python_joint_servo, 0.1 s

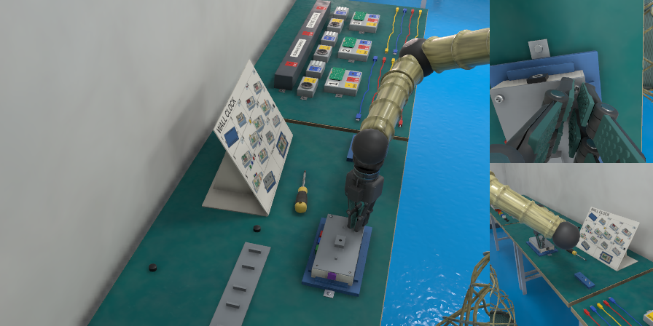R joints 51 43 96 126 -126 -89 19, 486 -77 63, 1 2 -100, -89 46 0, 8. Torso joints 823. Base. Camera 480 1161 1105, 20 -79 -58, -97 -25 0
arm.servo_j([0.884, 0.755, 1.680, 2.206, -2.196, -1.548, 0.335])
arm.gripper.move(0.008)
torso.move(0.823)
base.move(0.000, 0.000, 0.000)

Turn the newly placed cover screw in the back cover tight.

arm.servo_j([0.810, 0.756, 1.766, 2.201, -2.230, -1.586, 0.767])
arm.gripper.move(0.000)
